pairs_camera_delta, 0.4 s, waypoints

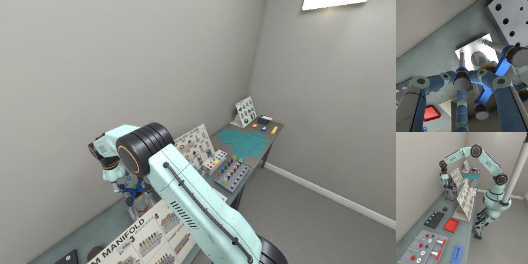R -389 278 671, 0 85 53, 98 11 -18, 24, tips 0 -20 146, 17 10 146, -17 9 146. Base. Camera 804, 0 -85 -53

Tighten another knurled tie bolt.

position x=+0 y=-1 z=+0 rotation rx=+0.3 ry=-12.8 rz=-7.9 grip=+9 thumb thumb_x=+0 thumb_y=-6 thumb_z=+0 index index_x=+5 index_y=+3 index_z=+0 middle middle_x=-5 middle_y=+3 middle_z=+1 | base forward=+0 left=+0 turn_left=+0.0
